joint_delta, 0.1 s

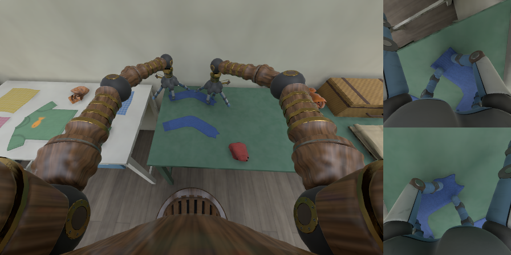R joints 21 83 -106 58 92 -73 -109, 854 -151 824, 0 0 -100, -84 54 0, 36, tips 0 -28 179, 146 0 158, 0 28 179, -146 0 157. L joints 14 80 -98 39 89 -77 -133, 903 165 823, 0 0 -100, 94 35 0, 36, tips 0 28 179, 146 0 158, 0 -27 179, -146 0 157. Torso joints 312. Base. Head 0 56. Camera 111 0 1544, 55 0 -83, 1 -100 0

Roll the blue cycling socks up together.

R501501500503500500502501t500500500i500500500m500500501r501500500 L504501500507499499503501t500500500i500500500m500500500r500500500 B500500500
